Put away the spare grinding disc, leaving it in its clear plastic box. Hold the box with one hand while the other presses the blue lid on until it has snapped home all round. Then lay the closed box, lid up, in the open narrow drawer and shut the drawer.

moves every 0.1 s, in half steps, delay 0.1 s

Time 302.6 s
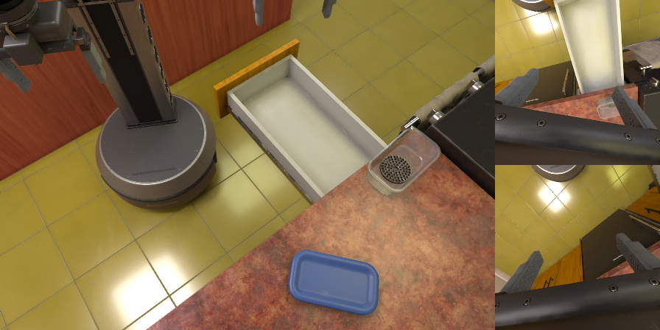C564 R423613344500600500599500514110e367516372 L518611377500600500599500514110e533526436

hold
R505506504504504498500 L503506502497502498500
R511514508509508494500 L508516506492504497500
R521526512517514490500 L518532516485508494500
R528534516525520486500 L530550524475512490500
R535540520529522484500 L536564529471516486500e551584579
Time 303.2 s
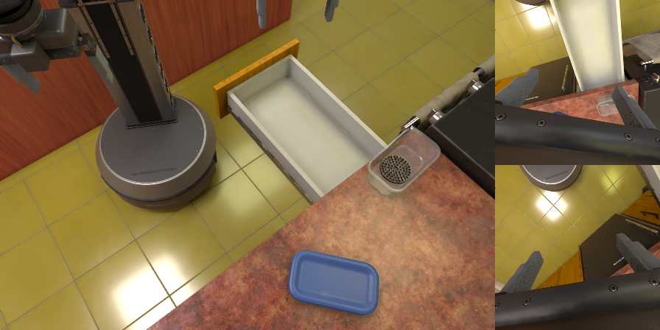C564 R426616345505600508600495507110e366519368 L520616379503600493599498510110e536529440

R536542521529524484500 L538568530467516484500e543588588
R533538519526524484500 L533564529469516485500e528578587
R530534517526522484500 L529556528471514486500e514566589
R528532516523518485500 L526552526473514486500e502550583
R527532514522518486500 L525550523475512487500
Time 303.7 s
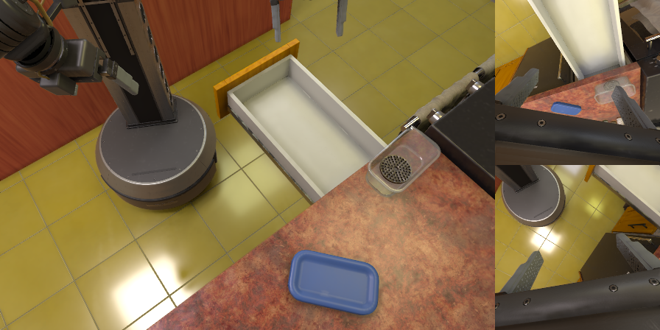C564 R435626350522593528597482485110e360533353 L529631386511593465599487499110e546549461

R527530514522518486500 L527552524477512488500
R528530516524520488500 L530552527474512488500
R528530516525520486500 L529554528474514488500
R528532516523520485500 L529552528472514487500
R531534515526522484500 L532548521471514486500
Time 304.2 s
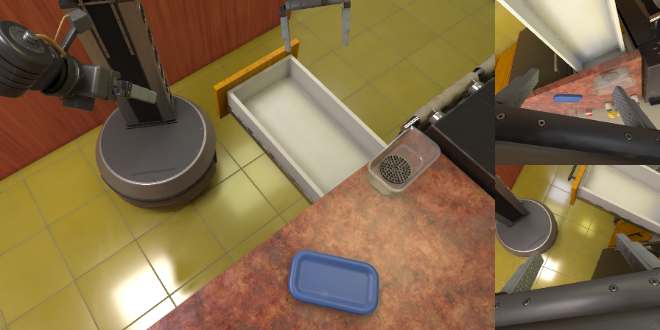C564 R442633354538583541590476465110e356549343 L536644391515581444597476491110e542557481

R535536516529522484500 L537542510472516484500
R537538514529524484500 L542534493485518487500
R537538514527524483500 L545524476503520490500
R537538514529524484500 L545506451519522491500
R533538512530524482500 L550490430529522494500e542516422
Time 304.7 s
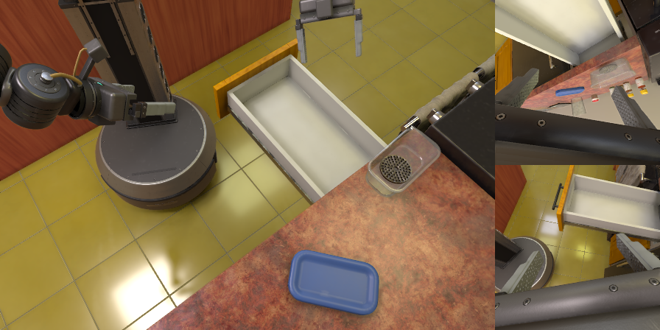C564 R451643357557566549578475442110e351570336 L546652390513572432591465480110e540566490

R535536513530524482500 L554478415534522495500
R535536513528524481500 L556472409535520493500
R537536514530524482500 L556470409533520492500
R533536512529524484500 L553470413533520492500
R524526508521518488500 L540478435526516494500
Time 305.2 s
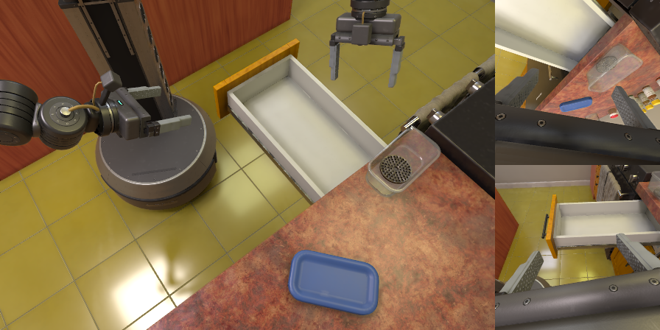C564 R460652360576543549560482422110e347595335 L559647368507588452583468454110e551574465

R516516505513514492500 L524484456518510496500
R511510505509510494500 L518490471512506497500
R510510507509508494500e498522506 L516490475510506497500e500518438
R509512504509506494500e499532509 L516492472511508498500e499500440
R510512503509506494500e497524508 L517490470512508497500e498480442
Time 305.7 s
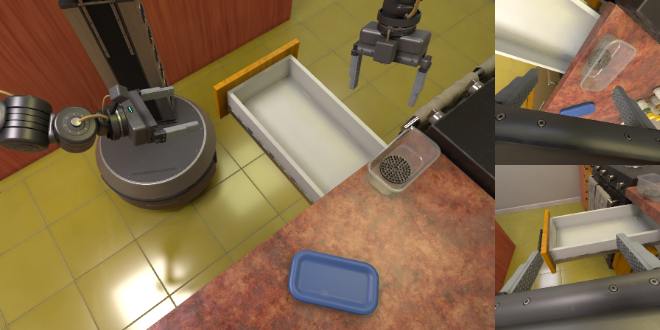C564 R464656362583532545551488415110e346608337 L565643358506593464578473443110e553586442

R512514504512510494500e498544513 L519488464512508497500e494464434
R515514503513512492500 L525484459515508496500e487454422
R515518506514512491500 L530480455516510495500e481444410
R516518505514512491500 L531480453518512496500e473444401
R515518506513512492500 L532480452518512496500e462448389
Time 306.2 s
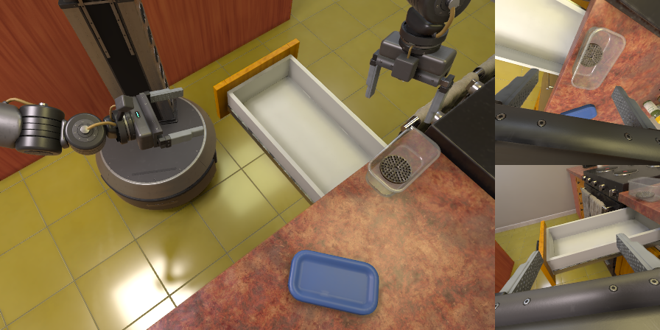C564 R467660363589522540543494410110e346619341 L571640348506597476572479434110e551577424

R515516503513510492500 L531484451521512495500e445452374
R512512504512508494500 L530484452519512494500e429458360
R506508502508506496500 L525486459515510496500e421476367
L519488470511506495500e424496386
L512492484e452506430
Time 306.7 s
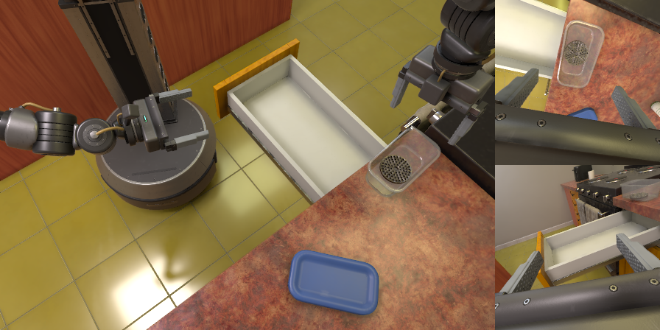C564 R470663363592514536536501407110e347628345 L578636337506599489565488425110e536566393

Le480504473
hold
hold
L500500500
R500504500 L498504499e501508498
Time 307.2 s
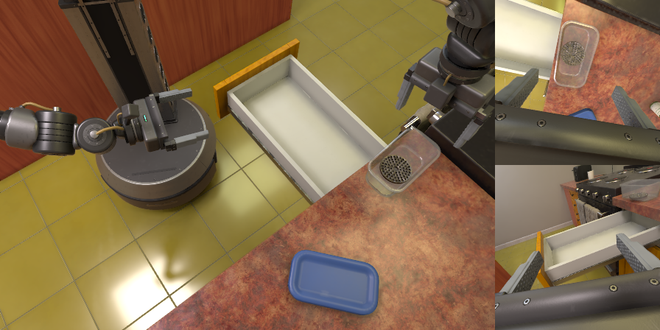C564 R471663363592514535536500407110e346629345 L579635336508599491564488424110e529567385

R500518500e500518500 L498518499e500520500
R500536500e500536500 L500536500e502538501
R500550500e499550502 L502552501e503550502
R500558500e500554503 L500558500e506554505
R500556500e502552504 L500556500e505554504
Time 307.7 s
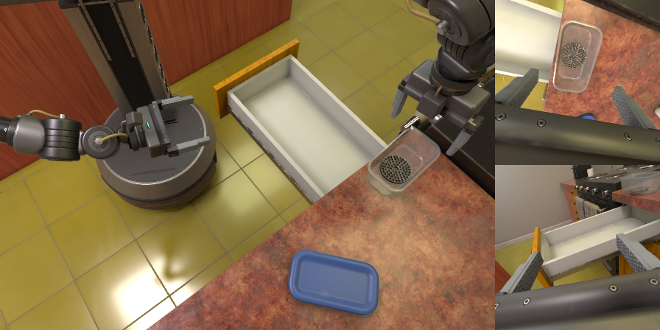C564 R470671363592514535536500407110e347635346 L579643336508599491564488424110e530573385

R499548502e502548501 L497548500e503548502
R500536500e500542497 L499536502e498544499
R500522500e496528495 L499520502e495530496
L498506499e498514496
Le498500499
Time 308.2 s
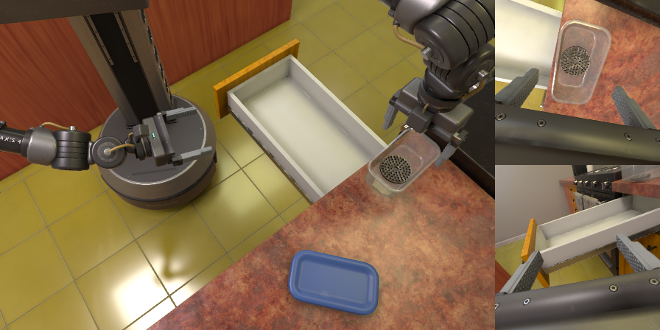C564 R471681363592514535536500407110e347646346 L579653336508599491564488424110e530584385

hold
R499502502
hold
L501504498
L501512498
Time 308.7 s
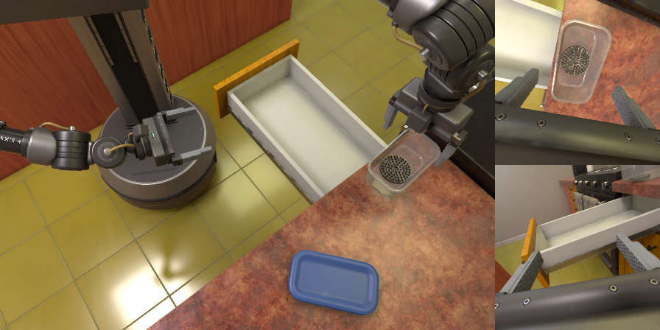C564 R471681363592514535536500407110e347646345 L579653335508599491564488424110e529584385

L503524500
L504542498500502500500e513518509
L506556495e510528503
L506562492e505534496
L505558494e500538490
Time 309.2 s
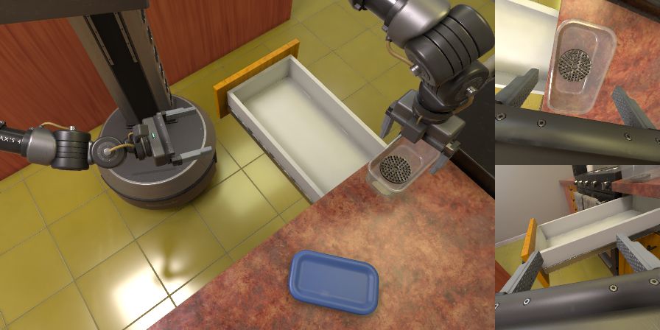C564 R471681363592514535536500407110e347646345 L580662335508599491563488424110e531588385

L504544495e500530493
L502528497498500499500e499524494
L501512498e501512498
Le502502501
hold
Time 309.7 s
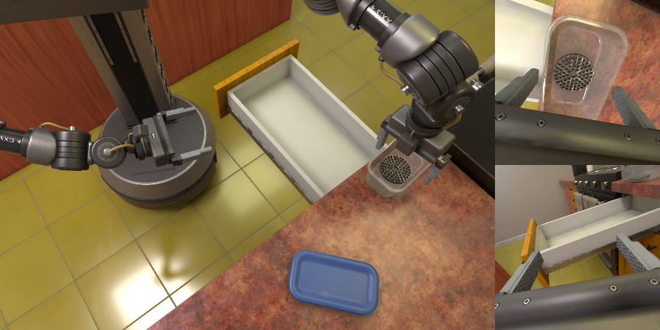C564 R471681363592514535536500407110e347646345 L581670334508599490563487424110e530595383

L498498499500502500472
hold
L500500500
hold
hold
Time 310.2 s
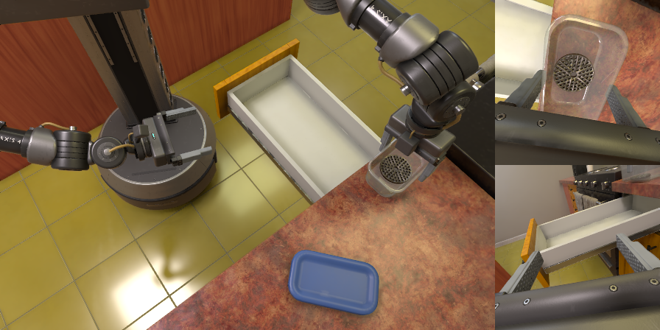C564 R471681363592514535536500407110e347646346 L581670334508599490563487423090e530595383

hold
L499496502500498500492
L499484502
L496470502
L495462504
L495464504
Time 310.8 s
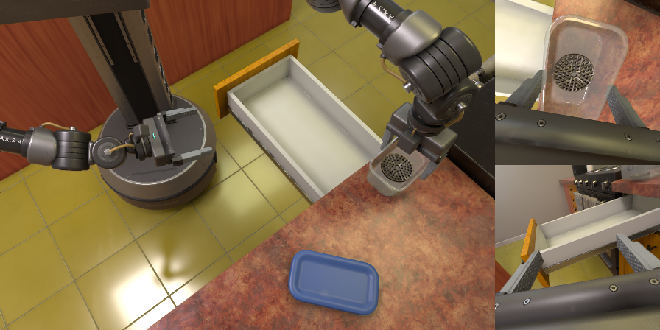C564 R471681363592514535536500407110e347646346 L581668334508599491563488424089e530593384

L498478503
hold
L500498500
hold
hold
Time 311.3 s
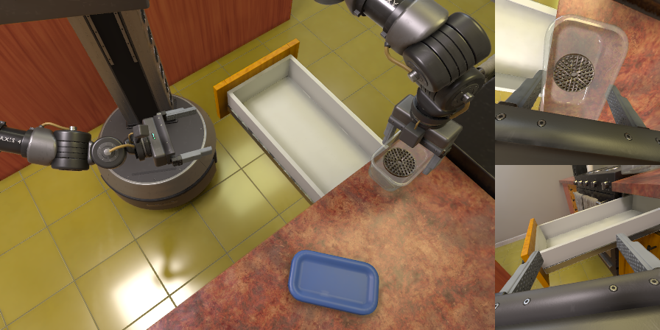C564 R471681363592514535536500407110e347646346 L580663334508599491563488424089e531590385

L489498505500502500500
L480500510500504500500
L459502522499506502500
L440504535499508502500
L420508543497512500500e558488611
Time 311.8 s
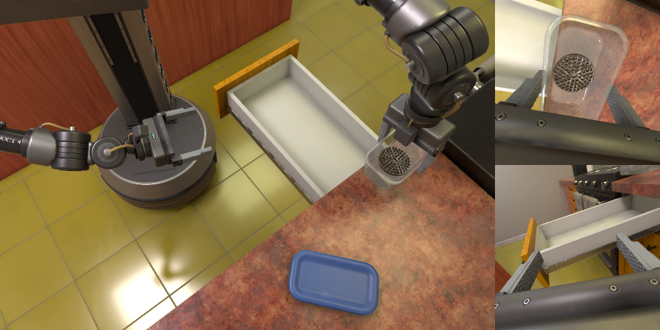C564 R471681363592514535536500407110e347646346 L576664336508599491562488422089e536588392

L405516550497512500500e546498597
L397526554499512502500e535508582
L396530555502512501500e527518569
L399532555502512501500e518516553
L399532555502512501500
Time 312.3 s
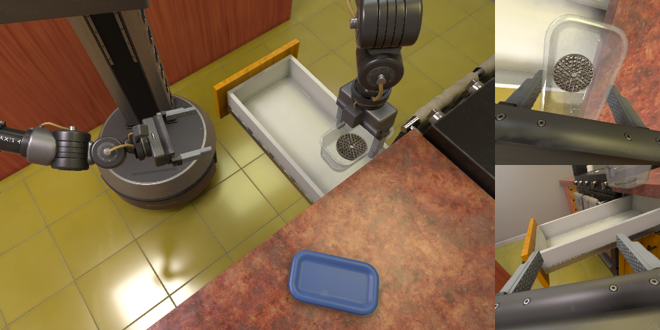C564 R471681363592514535536500407110e347646346 L555669348508599488554486417089e548589415

L399532555500512503500
L399532555500514503500
R503504502 L397532557500514503500
R513512507 L399532555502514501500
R529526514 L399532555502512501500
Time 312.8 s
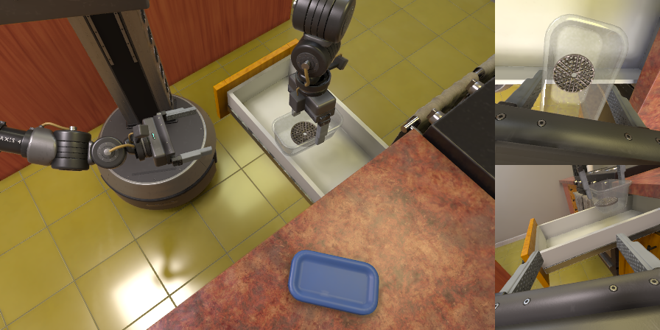C564 R471681363592514535536500407110e347646346 L530677362506599487544485411089e551593424

R549542521 L400532553502512501500e493502473
R564548527498500499500 L410532549502512501500
R569540528 L431530537500510500500
R569530528 L455530524
R568520529 L478528514
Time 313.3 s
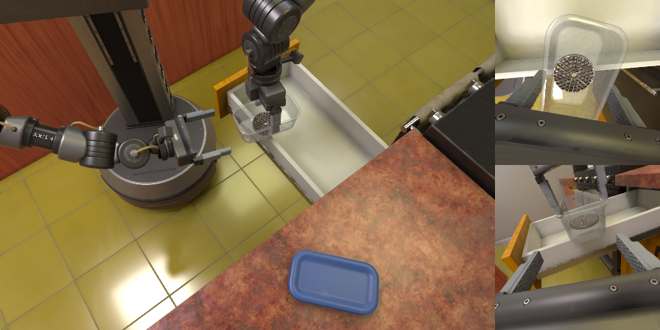C564 R483690368592514536536500407110e361652354 L508685374505599486535485408089e549595418

R557512524 L492520504
R543506519
R525504510 L499504502
hold
hold
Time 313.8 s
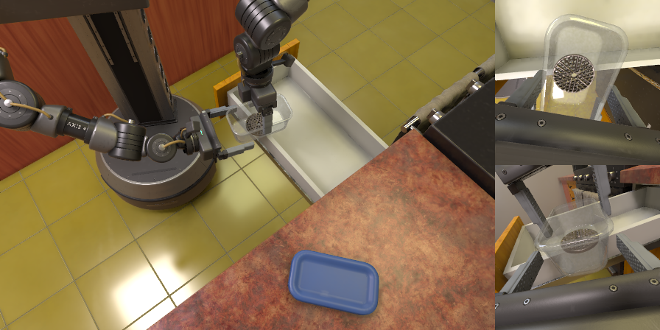C564 R496693373592514536536500407110e375654362 L505688376505599486534485407089e548597415

R500498500500500500460
R500498500
hold
hold
hold
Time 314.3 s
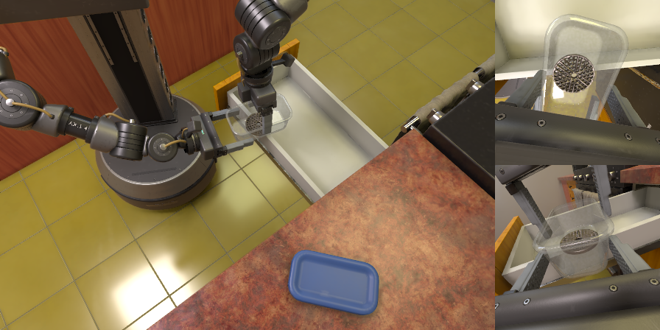C564 R496693373592514536536500407082e375654363 L505688376505599486534486407089e548597415

L503504500500500500500
R500500500
R500500500500500500492
hold
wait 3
L503504500498500499521
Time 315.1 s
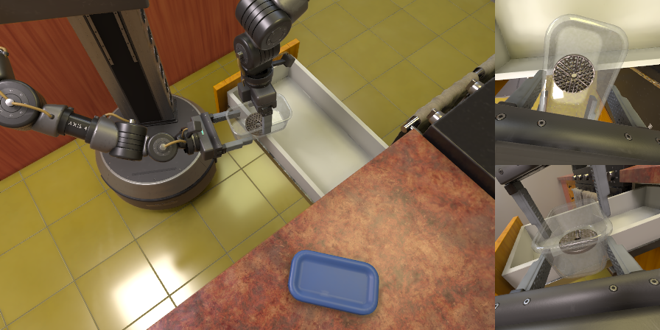C564 R496693373593514535536500407077e375654363 L505688376504599487534486407089e549597416

hold
hold
L500500500
L499496502500498500500
L499484502497492500500
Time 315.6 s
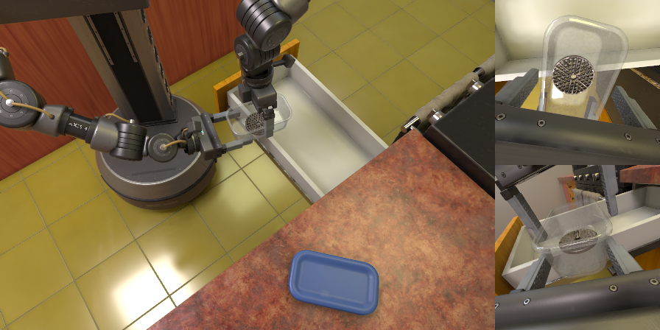C564 R496693373592514535536500407077e375654363 L505689376505599486534486407110e549597416

L499470502493486500500
L497454500487476501500
L498444496484468501500
L499448477483462503500
L502462457484462501500
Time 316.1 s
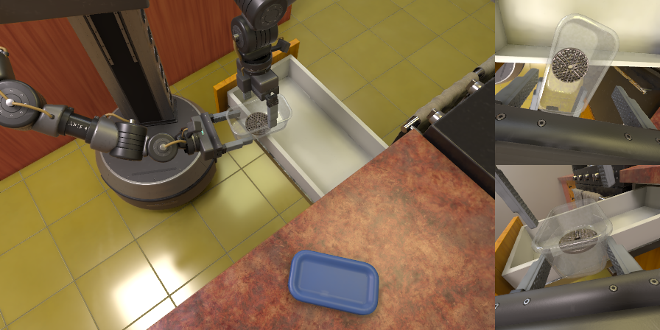C564 R496693373593514535536500407077e375654363 L505679376507597479551478417110e549594419

L503474438484462501500e485476459
L504482429483464500500e482480453
L507484426482464502500e478478452
L506484427482464502500e475470450
L507484426482462502500e473466448
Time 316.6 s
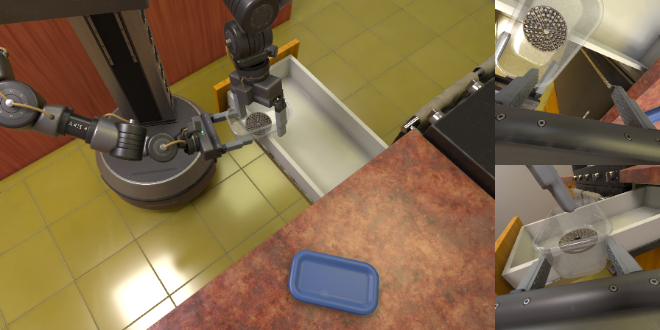C564 R496693373593514535536500407077e375654363 L506674360514594468575469441110e546589410

L507484426483462500500e469476443
L506484427484464501500
L504484429482464502500
L504484429482464502500
L506484427482462502500
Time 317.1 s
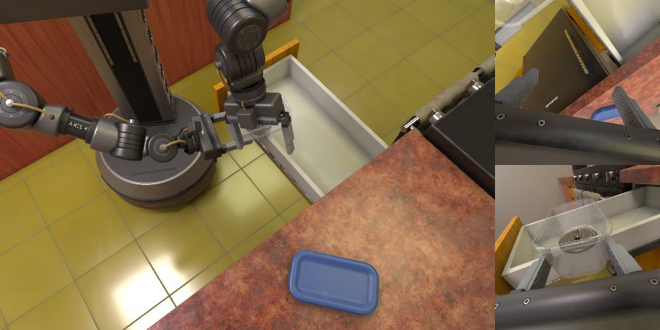C564 R496693373593514535536500407077e375654362 L507670342525589461589463473110e538584397

L506482427483462500500
L506484427483464500500e455484446
L506484430483464500500e450472446
L506482430482464502500e448472450
L506482430482462502500e448484450
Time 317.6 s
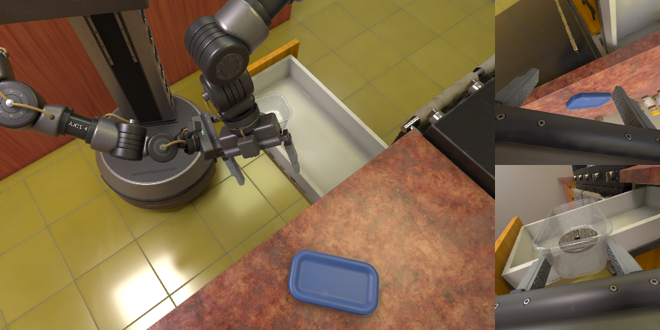C564 R496693373593514535536500407077e375654362 L508666323537583458593463509110e528580384

L506484430484464501500e449498451
L506484430483464500500e450502454
L506484430482464502500e445504453
L506484430482462502500
L506484430483462500500
